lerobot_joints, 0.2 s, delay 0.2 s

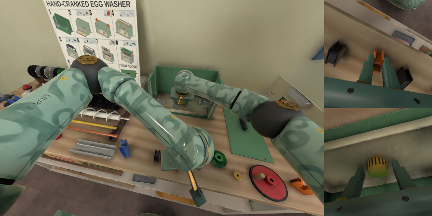R joints 95 2 -91 57 86 -85 85, 687 -3 30, 42 -1 -91, 1 100 -1, 55. L joints 109 5 -104 124 111 -97 163, 335 -13 38, 13 3 -99, -24 97 0, 18. Torso joints 218. Base. Head 11 45. Camera 200 15 454, 69 13 -71, 19 -98 0
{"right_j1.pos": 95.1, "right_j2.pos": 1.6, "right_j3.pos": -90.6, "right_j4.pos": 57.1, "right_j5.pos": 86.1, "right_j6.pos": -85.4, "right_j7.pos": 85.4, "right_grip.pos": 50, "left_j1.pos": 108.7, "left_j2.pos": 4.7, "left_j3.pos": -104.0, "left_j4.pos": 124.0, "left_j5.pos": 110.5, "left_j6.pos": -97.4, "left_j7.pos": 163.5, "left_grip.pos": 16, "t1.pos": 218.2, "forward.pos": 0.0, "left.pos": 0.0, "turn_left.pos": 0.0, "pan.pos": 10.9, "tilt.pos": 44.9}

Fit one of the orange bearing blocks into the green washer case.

{"right_j1.pos": 98.8, "right_j2.pos": 6.8, "right_j3.pos": -91.8, "right_j4.pos": 71.2, "right_j5.pos": 90.9, "right_j6.pos": -91.2, "right_j7.pos": 92.9, "right_grip.pos": 50, "left_j1.pos": 108.4, "left_j2.pos": 4.7, "left_j3.pos": -104.1, "left_j4.pos": 123.9, "left_j5.pos": 110.1, "left_j6.pos": -97.3, "left_j7.pos": 163.4, "left_grip.pos": 0, "t1.pos": 219.6, "forward.pos": -0.1, "left.pos": 0.0, "turn_left.pos": 0.0, "pan.pos": 10.9, "tilt.pos": 45.0}
